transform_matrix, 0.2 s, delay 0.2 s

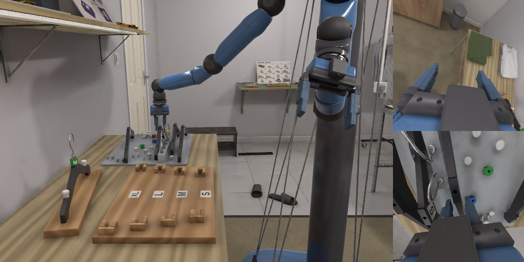R 522 -561 106, 0 0 -100, 97 -25 0, 31. L 335 539 379, 40 50 -77, 91 -31 27, 94. Base. Camera 767 1115 528, -25 -94 -25, -97 26 -2
right matrix: 0.249 0.969 0.000 0.522 0.969 -0.249 0.000 -0.561 -0.001 0.000 -1.000 0.106; gripper: 0.031
left matrix: 0.104 0.912 0.397 0.335 0.805 -0.312 0.505 0.539 0.584 0.267 -0.766 0.379; gripper: 0.094
base: 0.000 0.000 0.000

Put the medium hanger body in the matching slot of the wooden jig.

right matrix: 0.249 0.969 0.000 0.522 0.969 -0.249 -0.001 -0.561 -0.001 0.000 -1.000 0.106; gripper: 0.000
left matrix: 0.104 0.912 0.397 0.335 0.805 -0.311 0.505 0.539 0.584 0.267 -0.767 0.379
